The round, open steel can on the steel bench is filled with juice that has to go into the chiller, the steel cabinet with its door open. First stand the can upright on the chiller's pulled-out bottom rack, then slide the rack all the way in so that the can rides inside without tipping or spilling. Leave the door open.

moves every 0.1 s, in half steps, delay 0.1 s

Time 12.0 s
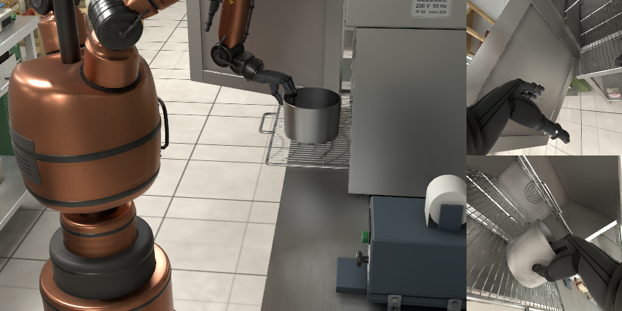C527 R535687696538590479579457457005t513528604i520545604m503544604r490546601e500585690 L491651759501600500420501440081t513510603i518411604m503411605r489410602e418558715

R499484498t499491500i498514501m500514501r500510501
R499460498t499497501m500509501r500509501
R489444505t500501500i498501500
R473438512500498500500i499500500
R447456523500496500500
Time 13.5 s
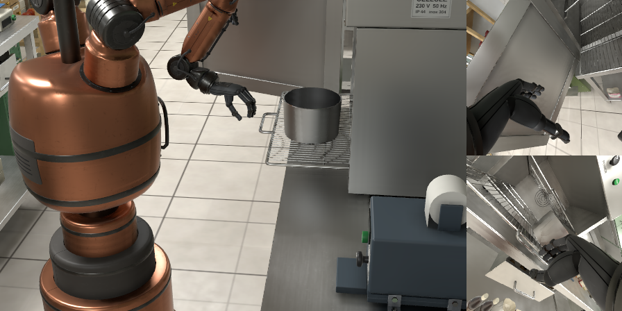C527 R506701708541589481582455465030t513518604i518560605m503561605r490561602e499603713 L491651759501600500420501440081t513510603i518411604m503411605r489410602e418557715

R521530497
R526514495
R528504494
R534500494
R541500493
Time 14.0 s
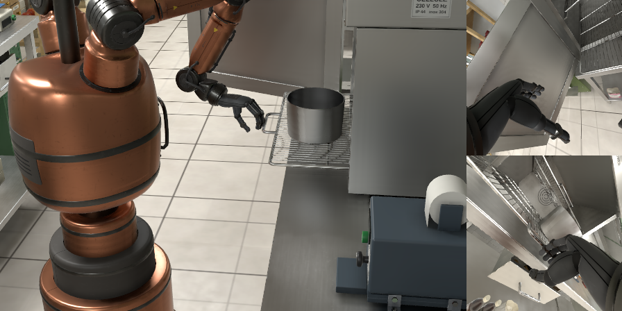C527 R513707707541589481582455465029t513518604i518560605m503560605r490561602e500609711 L491651759501600500420501440081t513510603i518411604m503411605r489410602e418557715

R550500493
R561500490
R569502489m501502500
R574502489
R574500489
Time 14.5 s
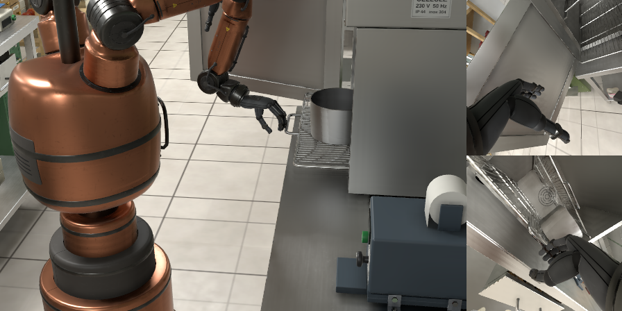C527 R531708705541589481582455465029t513518604i518560605m503560605r490561602e503606705 L491651759501600500420501440081t513510603i518411604m503411605r489410602e418557715

R574500489e510494469
R574500489503502501500m500502501
R574500489
R574500489500500500500
R573502487
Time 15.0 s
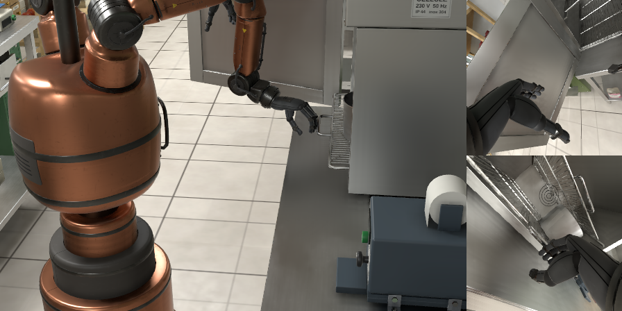C527 R549708702540590482582456464030t513518604i518560605m504561605r490561602e505605699 L491651759501600500420501440081t513510603i518411604m503411605r489410602e418558715

R567502488
R560500491
R548498494
R535498495
R520500496
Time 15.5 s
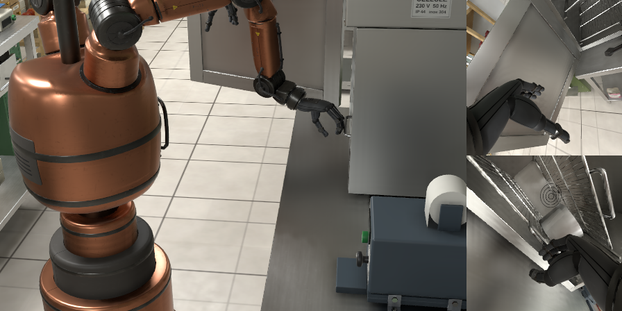C527 R566708699540590481582455464030t513518604i518560605m504561606r490561602e506608695 L491651759501600500420501440081t513510603i518411604m503411605r489410602e418558715

R508500499
hold
hold
hold
hold
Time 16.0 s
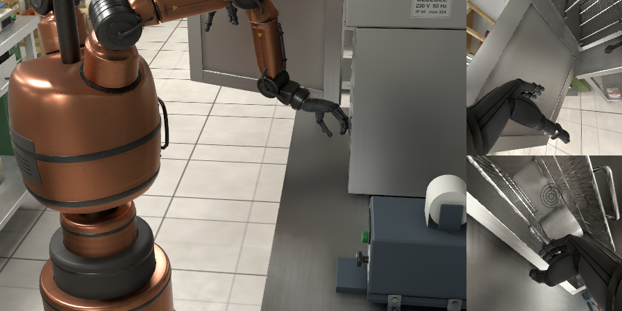C527 R567708699541589481582455464030t513518604i518560605m504561606r490561602e506608695 L491651759501600500420501440081t513510603i518411604m503411605r489410602e418558715

hold
R501500502
hold
hold
R500500500m500501500
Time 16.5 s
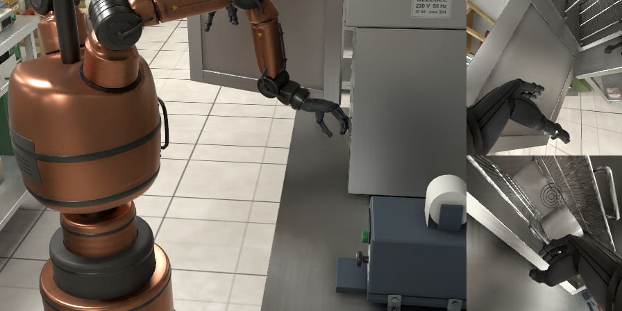C527 R567708699541589481582455464030t513518604i518560605m503561606r490561602e506608695 L491651759501600500420501440081t513510603i518411604m503411605r489410602e418558715

R502498499
R506494499
R508492499
R508490499
R508492499
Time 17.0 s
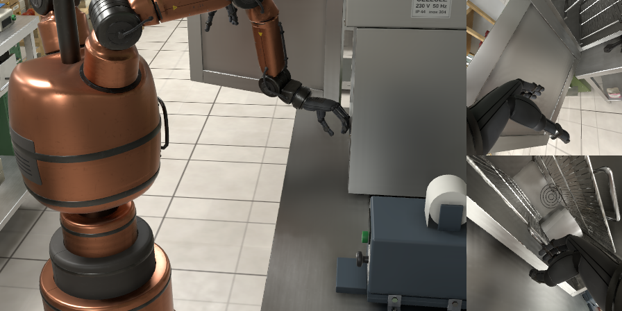C527 R568707699541589481582455464029t513518604i518560605m503560605r490561602e506607695 L491651759501600500420501440081t513510603i518411604m503411605r489410602e418558715

R508494499
R505498498
R504500498m499502500
R504502498
R504502498
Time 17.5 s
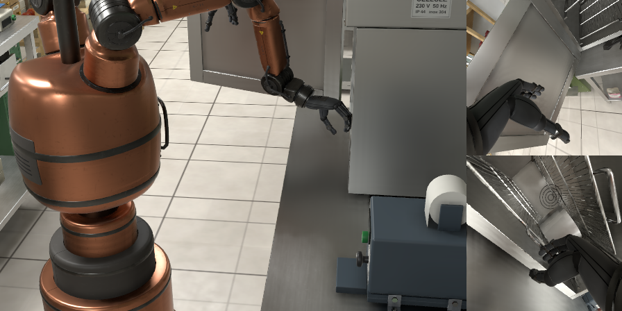C527 R570706699541589481582455465030t513518604i518560605m503561605r490561602e506607694 L491651759501600500420501440081t513510603i518411604m503411605r489410602e418558715

R504500498m500502500
R505500498
R506500499
R506500499
hold
